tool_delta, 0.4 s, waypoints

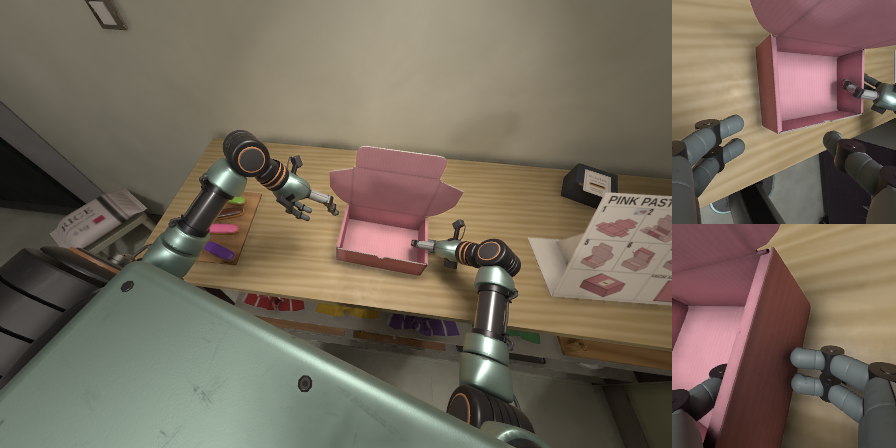R 261 673 386, -40 72 57, 90 43 9, 20, tips 0 -23 130, 12 13 130, -12 13 130. L -41 510 385, 53 85 6, 82 -49 -29, 69, tips 0 43 144, 12 -43 145, -12 -43 145. Base. Camera 696, 0 83 56, 100 0 0

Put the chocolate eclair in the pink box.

R502499498500497502505t500502500i500507500m500507500 L500500501500500500501t500500500i500500500m500500500 B500500500
